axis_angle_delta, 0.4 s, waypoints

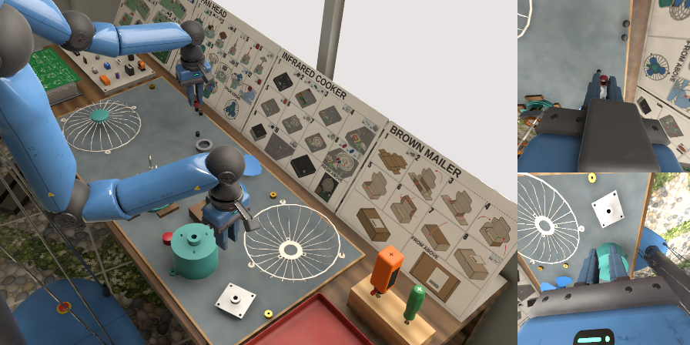R 370 -406 192, 0 0 -100, -99 -16 0, 21. L 642 130 125, 0 0 -100, 96 -26 0, 16. Base. Camera -72 -1022 1131, 46 55 -70, 78 -62 3

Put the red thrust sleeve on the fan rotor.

right position: 0.0 0.0 0.8
left position: -12.2 -8.5 4.7; rotation: -0.07 0.14 0.99 0.5; gripper: 0.0
base: 0.0 0.0 0.0
